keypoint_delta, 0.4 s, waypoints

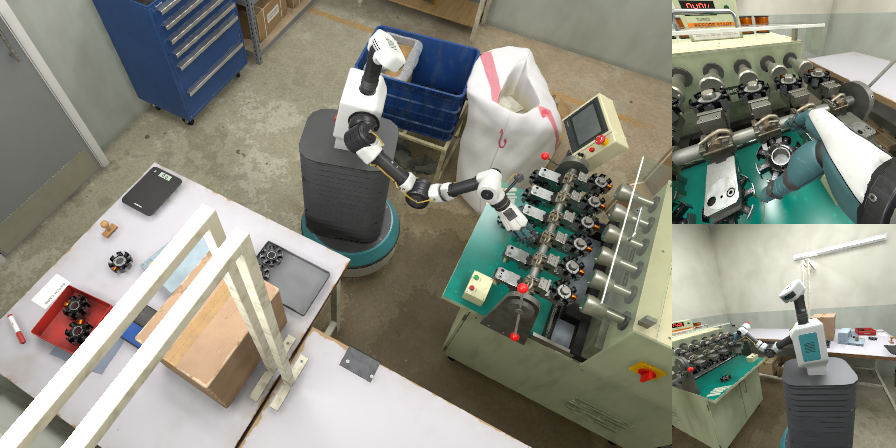R 699 1488 920, 60 79 15, 33 -7 -94, 96, tips 15 -12 123, 21 106 124, 4 106 126, -13 107 122, -28 103 103. Base. Camera 2469, 0 85 53, 100 0 0

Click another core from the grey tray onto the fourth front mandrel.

R501531500501499501503499502t500500500i499500500m500500500r500500500l500501499 B500500500
